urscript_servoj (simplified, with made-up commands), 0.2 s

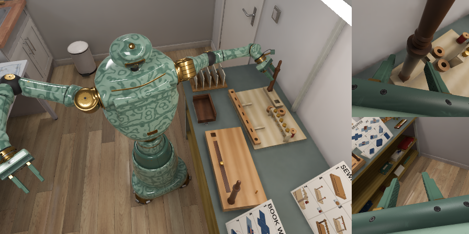R joints 64 126 -57 115 -43 49 -64, 363 -494 393, 77 36 -53, 42 -91 0, 46. L joints -47 42 83 64 -101 68 -73, 88 838 155, 69 40 -60, 49 -87 0, 59. Torso joints 375. Base. Camera 878 -128 1173, -58 22 -79, 40 92 -4
right: servoj([1.1124, 2.2036, -1.0035, 2.0009, -0.7439, 0.8612, -1.1175])
right: rq_move(147)
left: servoj([-0.8245, 0.7334, 1.4505, 1.1139, -1.7610, 1.1949, -1.2821])
left: rq_move(118)
set_torso([0.375])
set_base([0.000, 0.000, 0.0000])

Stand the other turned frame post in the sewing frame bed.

left: servoj([-0.7904, 0.7598, 1.4176, 1.0725, -1.7615, 1.1731, -1.2905])
set_base([0.000, 0.000, -0.0003])
